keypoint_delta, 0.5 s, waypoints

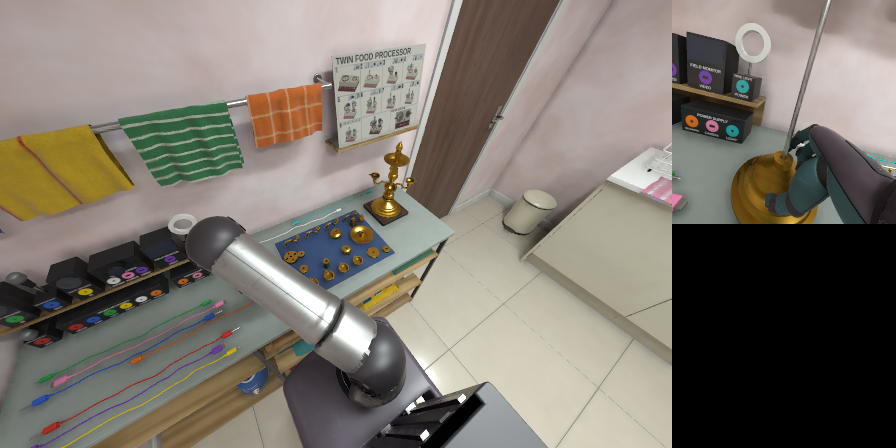R -341 778 457, -56 81 14, -33 -38 86, 44, tips 14 8 124, 14 89 125, 6 45 63, -10 43 56, -22 42 51. Base. Camera 1655, 0 74 68, 100 0 0

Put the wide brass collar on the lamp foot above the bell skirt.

R500501499505504492497496510t501491500i501504500m500499510r500497509l501497506 B500500500
